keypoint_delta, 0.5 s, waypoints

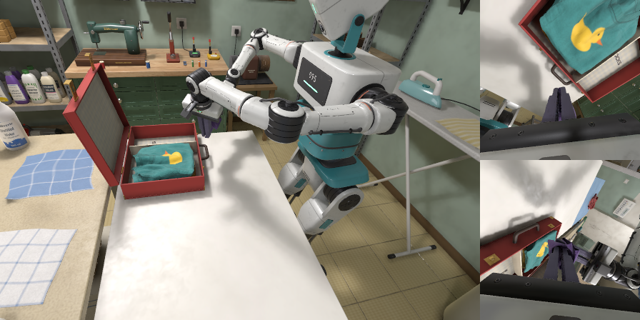R -78 508 858, -30 35 -89, 27 -86 -43, 8. L -92 536 810, 3 94 35, -94 -9 32, 6. Base. Camera 681, 4 63 78, 100 -7 0

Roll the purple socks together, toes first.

R501501501502490495498505502 L500500500496500501504501498 B500500500
